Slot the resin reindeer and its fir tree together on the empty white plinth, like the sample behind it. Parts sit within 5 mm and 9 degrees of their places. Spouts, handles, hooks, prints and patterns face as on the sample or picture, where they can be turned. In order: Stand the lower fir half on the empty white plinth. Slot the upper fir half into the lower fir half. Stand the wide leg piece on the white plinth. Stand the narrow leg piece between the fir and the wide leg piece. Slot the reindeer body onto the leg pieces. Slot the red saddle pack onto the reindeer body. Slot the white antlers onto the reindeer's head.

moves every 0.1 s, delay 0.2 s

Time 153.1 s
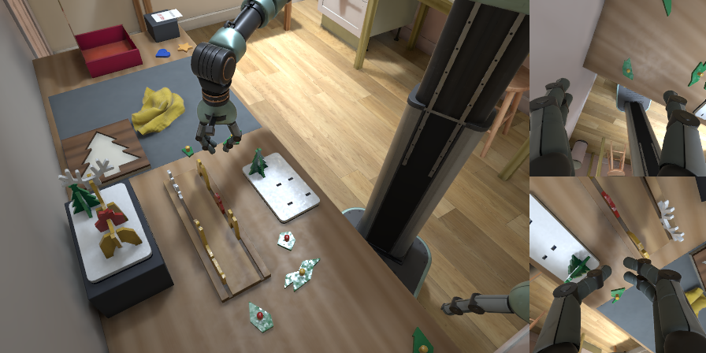C550 R471657403495600500400495503016t500483645i512516646m488516646e514580471 L586630283500600500418500557126t500575645i512426647m488426647e629597345

R483499498500481501500
R486499499500481501500
R489501499500480501500
R492503499500481501500
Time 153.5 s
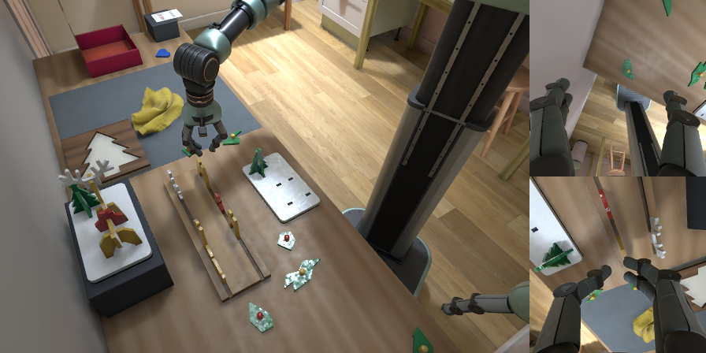C550 R462657402495600498403495476016t500483645i512516646m488516646e510580467 L586630283500600500418500557126t500575645i512426647m488426647e629597345

R495507499500484501500
R497509500500488501500
R500506500500494500500
hold
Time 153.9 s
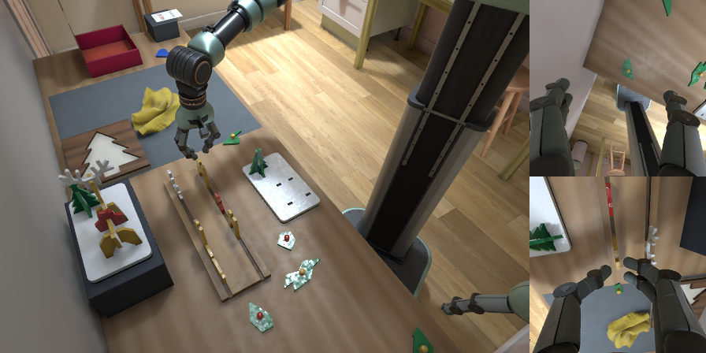C550 R459659401495600497412494453016t500483645i512516646m488516646e509581465 L586630283500600500418500557126t500575645i512426647m488426647e629597345

R501499500
hold
R501500501t500497500i500503500m500503500
R501503501
R502509501
R502518500
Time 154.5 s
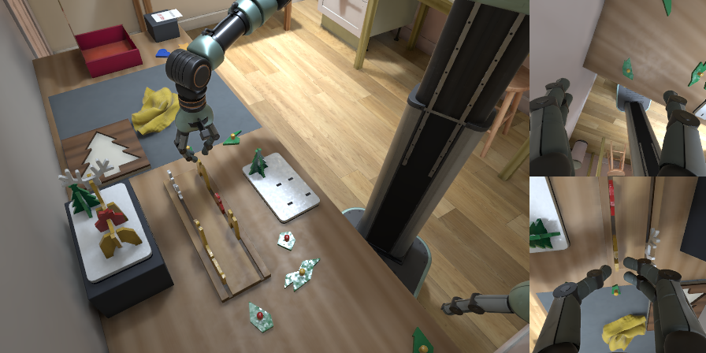C550 R459661401495600497414494450017t500482645i512516646m488516646e509582464 L586630283500600500418500557126t500575645i512426647m488426647e629597345

R501526500
R501527500
R501522500
R502516501500499501500
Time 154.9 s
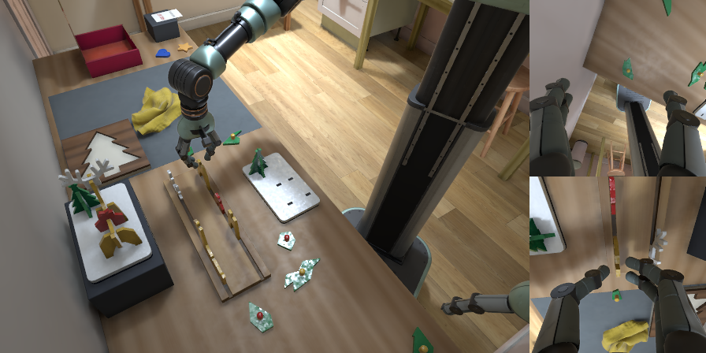C550 R459668401495600497414494450021t500480645i512519646m488519646e512585460 L586630283500600500418500557126t500575645i512426647m488426647e629597345

R502511501
R501505500
hold
hold
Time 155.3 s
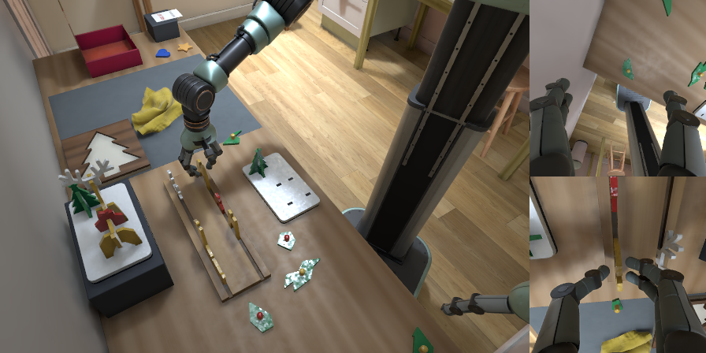C550 R459676401495600497414494449022t500480645i512519646m488519646e514588456 L586630283500600500418500557126t500575645i512426647m488426647e629597345

hold
Rt500504500i500495500m500496500
hold
Rt500504500m500496500
Rt500504500i500495500m500496500
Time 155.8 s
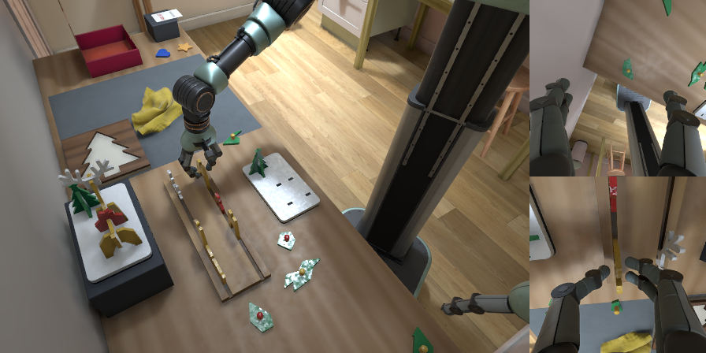C550 R459676401495600497414494449018t500482645i512517646m488517646e515589456 L586630283500600500418500557126t500575645i512426647m488426647e629597345

Rt500504500i500495500m500496500
Rt500504500i500495500m500496500
Rt500504500i500495500m500495500
Rt500504500i500495500m500495500
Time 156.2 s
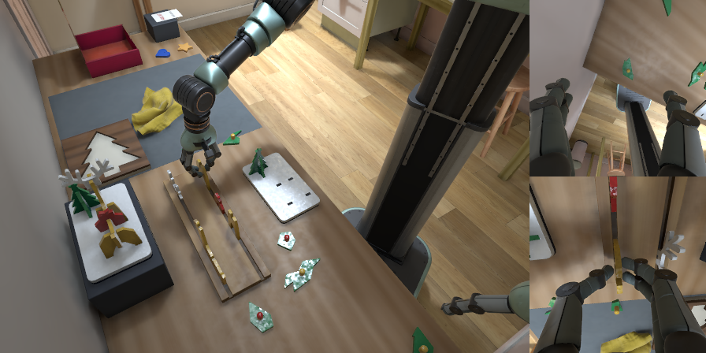C550 R459676401495600497414494449008t500486645i512511647m488513646e515589456 L586630283500600500418500557126t500575645i512426647m488426647e629597345

Rt500499500i500500499m500495500
Rt500504498i500496498m500497499
Rt500515493i500488495m500490495
Rt500525486i500481491m500484491
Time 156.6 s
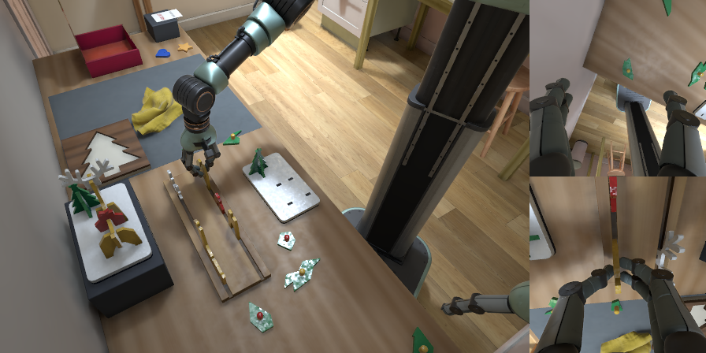C550 R459676401494600497414494449005t500487646i512509647m488509647e514589456 L586630283500600500418500557126t500575645i512426647m488426647e629597345

Rt500526485i500480490m500482490
Rm500482490
Ri500480490
hold
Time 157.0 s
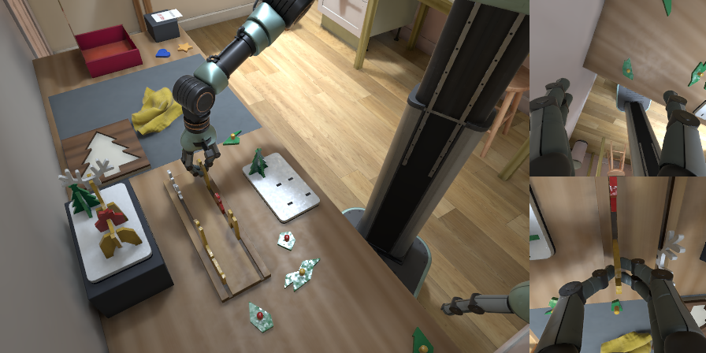C550 R459676401495600497414494449001t500490644i512508646m488508646e515589456 L586630283500600500418500557126t500575645i512426647m488426647e629597345

hold
R504491500500496500500
R507482499500491500500
R511469498500485500500
R517462497501482500500
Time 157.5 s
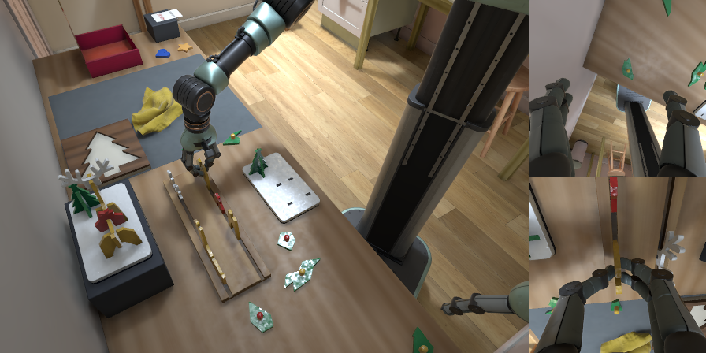C550 R459675401495600497415494448001t500490644i512508646m488508646e514588456 L586630283500600500418500557126t500575645i512426647m488426647e629597345

R523465496501480499500
R528477494501480499500
R532488492500479499500
R535496492500480499500
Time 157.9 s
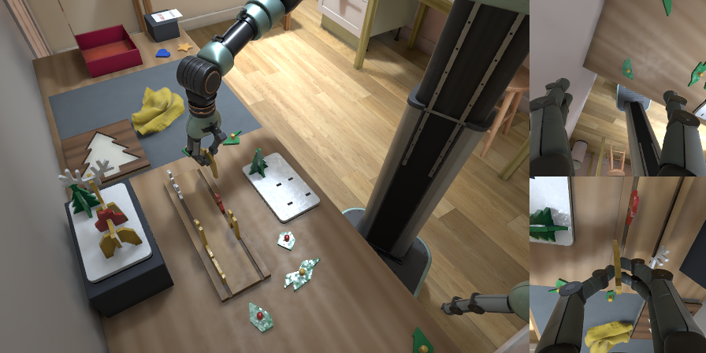C550 R465662400495600496430494429001t500490644i512508646m488508646e513584464 L586630283500600500418500557126t500575645i512426647m488426647e629597345

R537499492500480499500
R537499492500480500500
R536499492500480500500
R536499492500480500500
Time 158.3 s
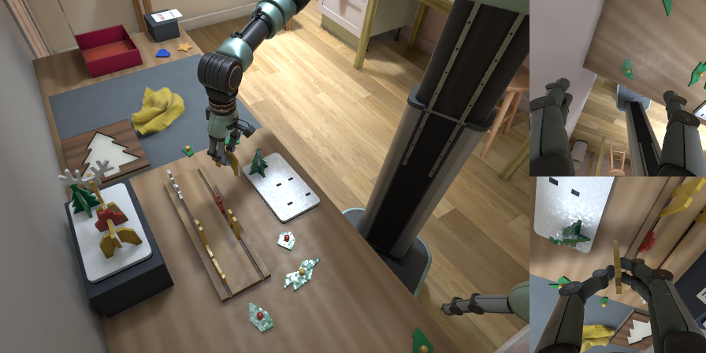C550 R479660397498600496453495412001t500490644i512508646m488508646e520586467 L586630283500600500418500557126t500575645i512426647m488426647e629597345

R537499492500479500500
R537499492500480499500
R537499492500480499500
R537499493500480500500
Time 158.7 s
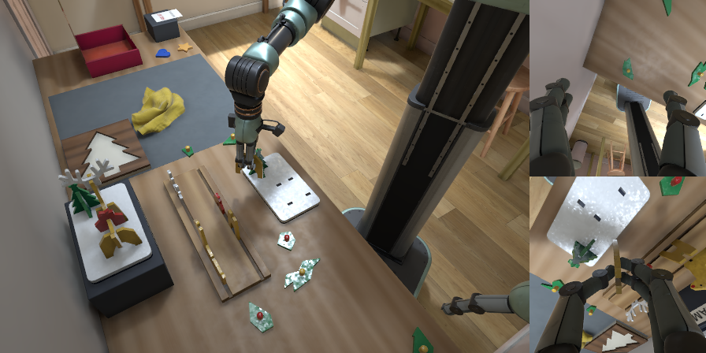C550 R493660393499600495480495402001t500490644i512508646m488508646e532591465 L586630283500600500418500557126t500575645i512426647m488426647e629597345

R536499493500480500500
R536500492500479500500
R534503492500479500500
R531508494499480500500
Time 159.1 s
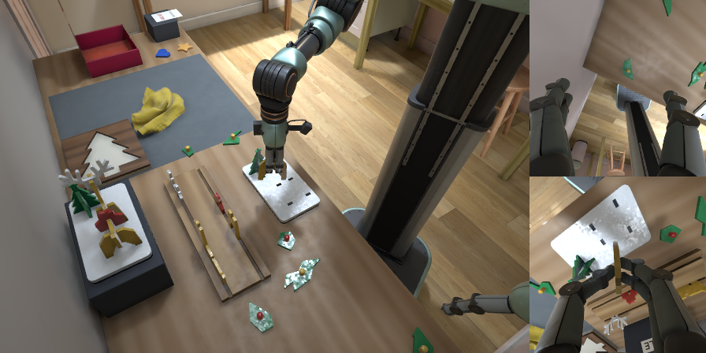C550 R508659390501600495509495401001t500490644i512508646m488508646e547595461 L586630283500600500418500557126t500575645i512426647m488426647e629597345

R525518495499480500500
R519526497499481500500t500524486i500479489m500482491
R513525498500483500500
R508518499500487500500
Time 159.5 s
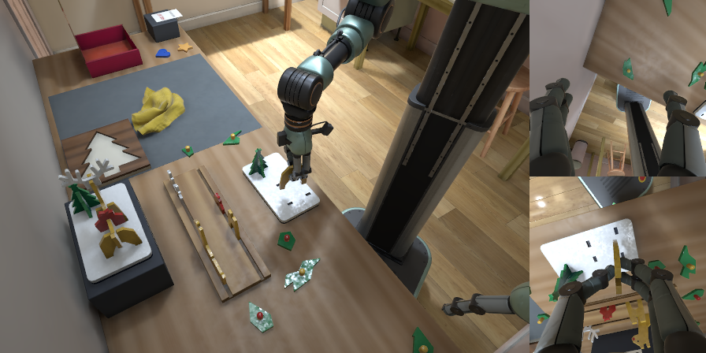C550 R520663387502600495537494407001t500490644i512508646m488508646e564596455 L586630283500600500418500557126t500575645i512426647m488426647e629597345

R504510499499493500500
R501505500
R501502501
R500501501500500500500
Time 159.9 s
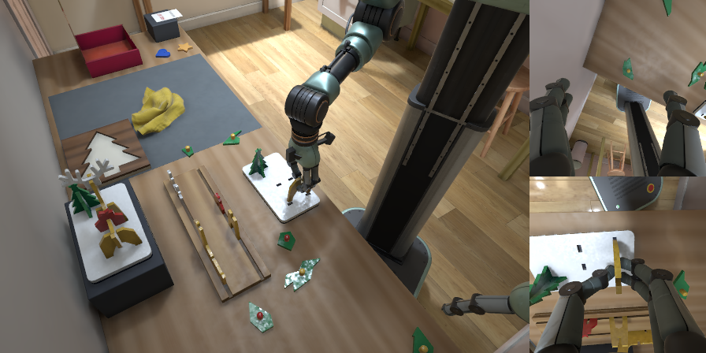C550 R524672386504600495554494416001t500490644i512508646m488508646e567596452 L586631283500600500418500557126t500575645i512426647m488426647e629597345

hold
hold
hold
R501500500501500499500
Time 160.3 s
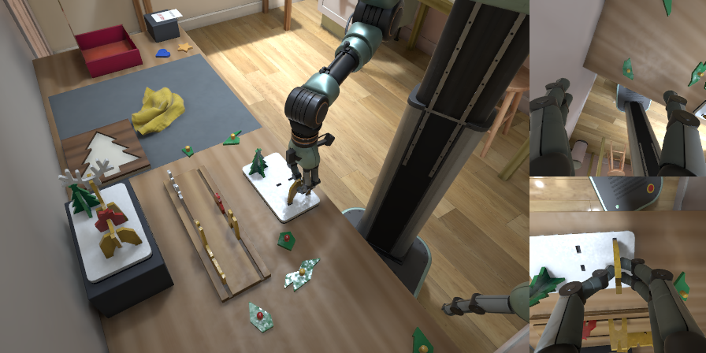C550 R524673386504600494554493416001t500490644i512508646m488508646e567596452 L586630283500600500418500557126t500575645i512426647m488426647e629597345

R501502500502500498500
R501503500
R501503501
R501502501
R500501501
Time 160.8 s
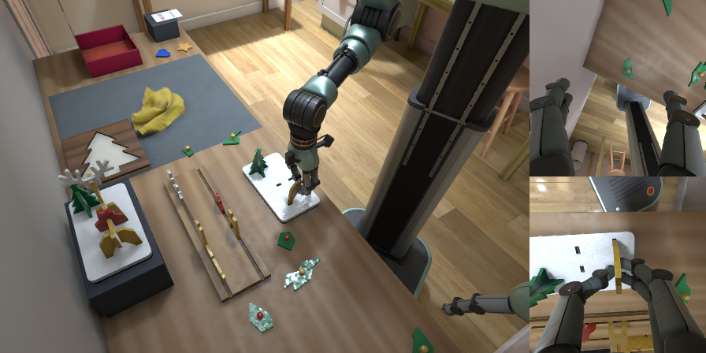C550 R524673385506600496554494416001t500490644i512508646m488508646e566597451 L586630283500600500418500557126t500575645i512426647m488426647e629597345

R500501501
R500502501
R501502501
R501502500
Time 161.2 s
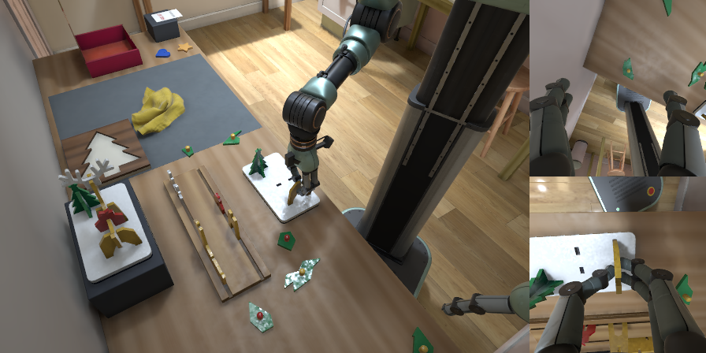C550 R524674386506600496554494416001t500490644i512508646m488508646e566597451 L586630283500600500418500557126t500575645i512426647m488426647e629597345

hold
hold
R500499501
hold
